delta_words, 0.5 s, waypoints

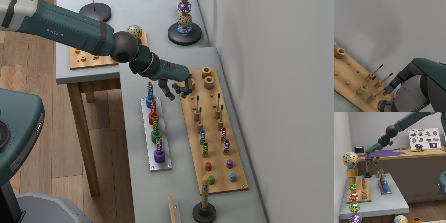R 3 1070 1064, 10 99 1, 99 -10 8, 7, tips 15 31 124, 16 62 125, 6 43 73. Base. Camera 1210, -2 73 68, 100 2 0

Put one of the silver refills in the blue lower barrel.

R right 49 down 15 away 31 ccw 3 tipright 1 close 1t500501501i499500500m500500501 B500500500
